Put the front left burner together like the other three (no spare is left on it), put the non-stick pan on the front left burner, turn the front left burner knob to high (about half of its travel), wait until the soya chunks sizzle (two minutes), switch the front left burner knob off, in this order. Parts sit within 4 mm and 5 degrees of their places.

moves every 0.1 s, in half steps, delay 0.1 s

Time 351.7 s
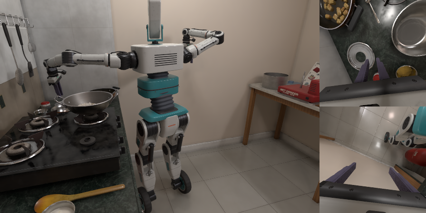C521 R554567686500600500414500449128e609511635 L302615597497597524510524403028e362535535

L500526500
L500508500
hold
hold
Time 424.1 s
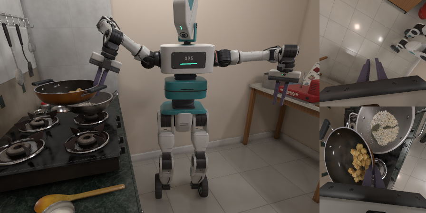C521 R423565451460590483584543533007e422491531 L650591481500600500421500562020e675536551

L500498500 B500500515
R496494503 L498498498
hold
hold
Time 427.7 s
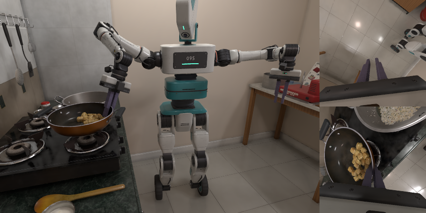C521 R435588440468591472567542561007e421499520 L654591487500600500418500557020e676535558

hold
hold
hold
hold
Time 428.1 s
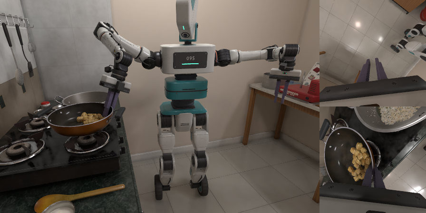C521 R435588440468591472567542561007e421499520 L654591487500600500418500557020e676535558

hold
hold
hold
hold
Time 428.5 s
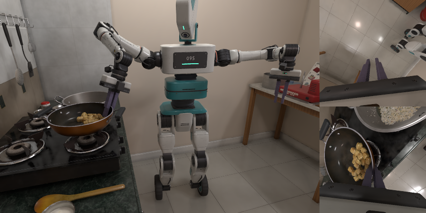C521 R435588440468591472567542561007e421499520 L654591487500600500418500557020e676535558

hold
hold
hold
hold
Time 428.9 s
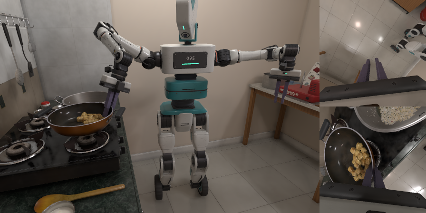C521 R435588440468591472567542561007e421499520 L654591487500600500418500557020e676535558

hold
hold
hold
hold
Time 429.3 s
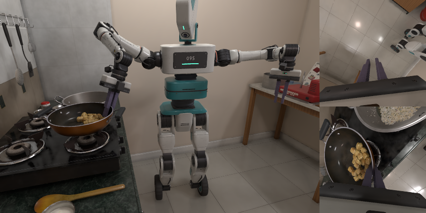C521 R435588440468591472567542561007e421499520 L654591487500600500418500557020e676535558

hold
hold
hold
hold
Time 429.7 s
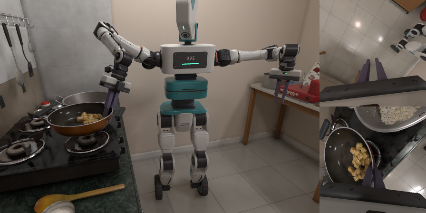C521 R435588440468591472567542561007e421499520 L654591487500600500418500557020e676535558

hold
hold
hold
hold
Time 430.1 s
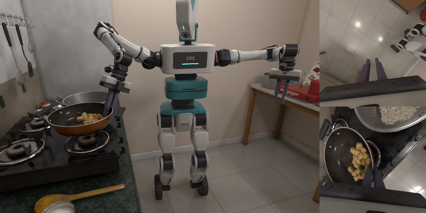C521 R435588440468591472567542561007e421499520 L654591487500600500418500557020e676535558

hold
hold
hold
hold
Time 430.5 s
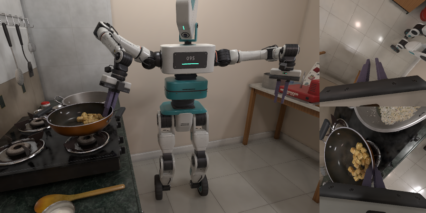C521 R435588440468591472567542561007e421499520 L654591487500600500418500557020e676535558

R500492500495500505500
hold
hold
hold
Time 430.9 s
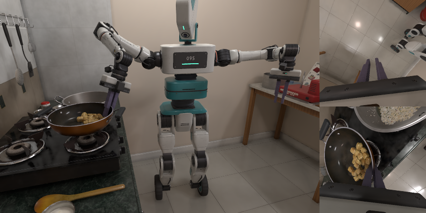C521 R435588440468590472567543560007e421499520 L654591487500600500418500557020e676535558

hold
hold
hold
hold
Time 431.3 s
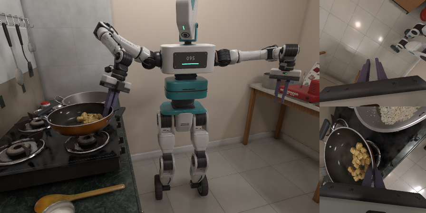C521 R435588440468590472567543560007e421499520 L654591487500600500418500557020e676535558

hold
hold
hold
hold
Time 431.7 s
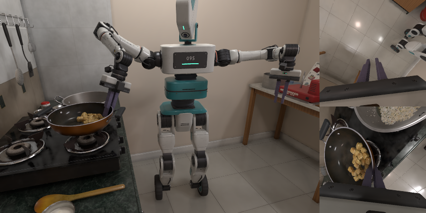C521 R435588440468590472567543560007e421499520 L654591487500600500418500557020e676535558

hold
hold
hold
hold
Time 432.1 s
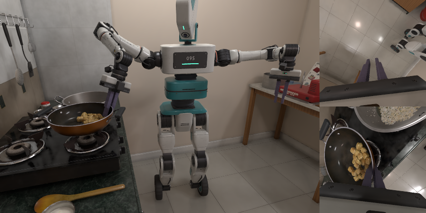C521 R435588440468590472567543560007e421499520 L654591487500600500418500557020e676535558

hold
R499506506
R497518510
R498526514
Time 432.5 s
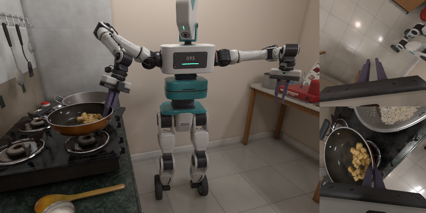C521 R435588441468590471567543560007e421499520 L654591487500600500418500557020e676535558

R498524514
R500520514
R499516510
R499512508
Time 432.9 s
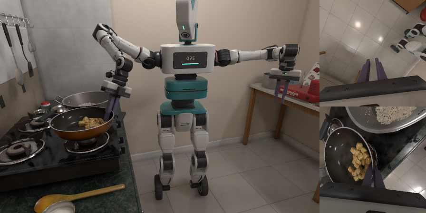C521 R434595444468590471567543560007e419501520 L654591487500600500418500557020e676535558

R497508507
R499502504
R499500504498500502500
hold
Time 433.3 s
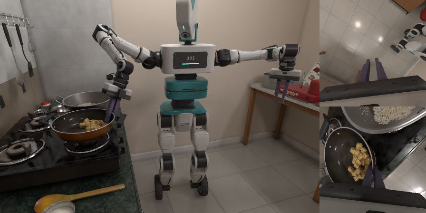C521 R434598445467590471567544560007e419502520 L655591487500600500418500557020e676535558

hold
R500496502497500505500
hold
hold
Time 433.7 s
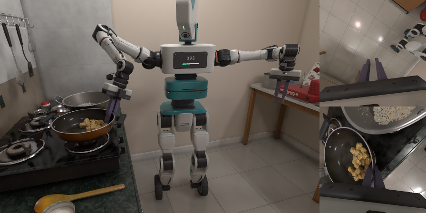C521 R434598445468590471566543561007e419502520 L654591487500600500418500557020e676535558

R500494498
R500496502497500505500
hold
hold
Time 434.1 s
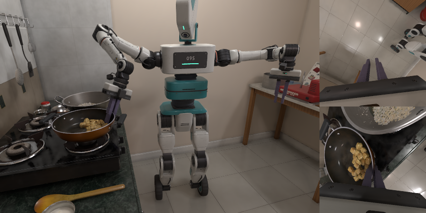C521 R434598445467590471566543561007e419502520 L654591487500600500418500557020e676535558

hold
hold
R500498498500500498521
hold
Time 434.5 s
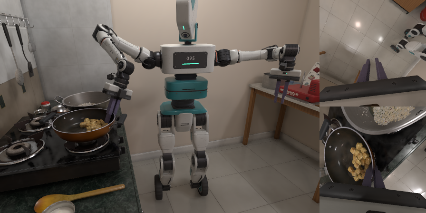C521 R434598446467590471566544561007e419501520 L654591487500600500418500557020e676535558

R500500498498500502500
hold
hold
hold
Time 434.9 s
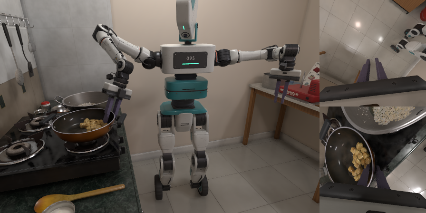C521 R434597445468590471567543561028e419502520 L655591487500600500418500557020e676535558

R503492504500500498500
R507478507502502498500
R512458512
R521438519
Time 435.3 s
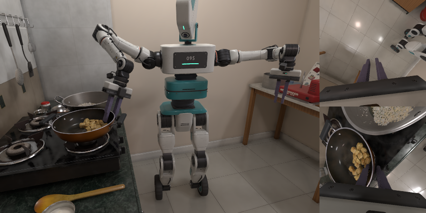C521 R435595446468591472567542561028e419501521 L654591487500600500418500557020e676535558

R523430523
R523436521
R516454514
R507480507
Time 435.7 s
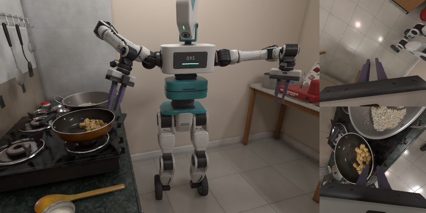C521 R439581450468591472567543561028e419496527 L655591487500600500418500557020e676535558

R500496502
hold
hold
hold
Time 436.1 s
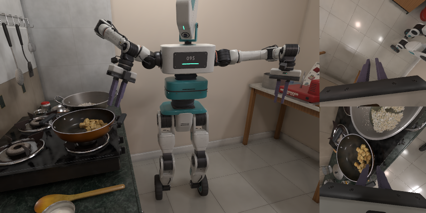C521 R440579451468591472567542561028e419495528 L654591487500600500418500557020e676535558

hold
R502504500
hold
hold
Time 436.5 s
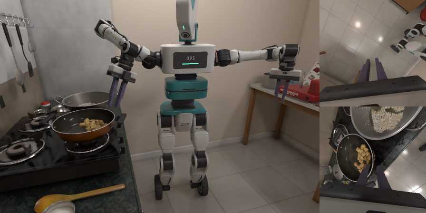C521 R440579451468591472567542561028e420495528 L654591487500600500418500557020e676535558

hold
R512478510500500498500 L476506485493502507500
R525456523502500498506 L447514471488504512500
R546442538505500493500 L426520460482504517500
